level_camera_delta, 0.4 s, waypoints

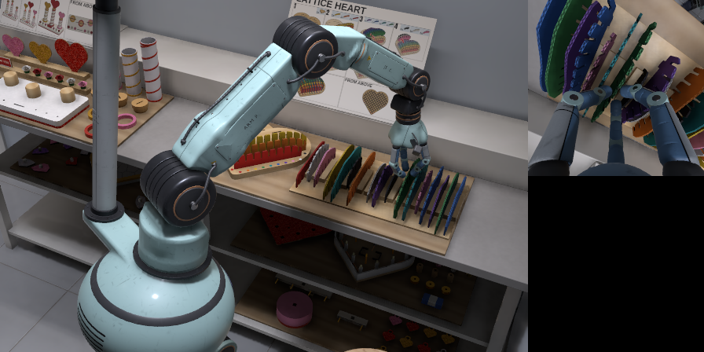R 368 1026 1348, 11 99 -6, -89 12 43, 15, tips 0 -16 147, 13 8 147, -14 8 147. Base. Camera 1906, 0 61 79, 100 0 0

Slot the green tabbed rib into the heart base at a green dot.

R500511500500500500500t500500500i500500500m500500500 B500500500
